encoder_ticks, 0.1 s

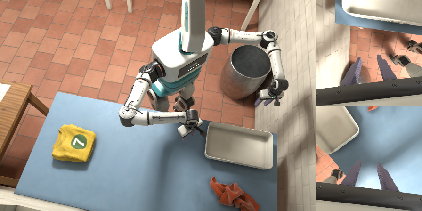R joints 116 52 -103 111 104 -89 56, 436 -234 257, 8 0 -100, 1 -100 0, 50. L joints 100 49 -100 86 -83 88 5, 517 306 178, -1 0 -100, -50 -86 0, 49. Torso joints 387. Base. Camera 646 -594 1536, -33 24 -91, 56 83 1
3369,2644,878,3309,3226,1031,2690,50,3182,2610,912,3022,1100,3055,2109,49,387,0,0,2048

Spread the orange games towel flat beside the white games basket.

3370,2644,878,3310,3226,1031,2691,50,3182,2612,913,3026,1099,3053,2111,49,387,12,-1,1965
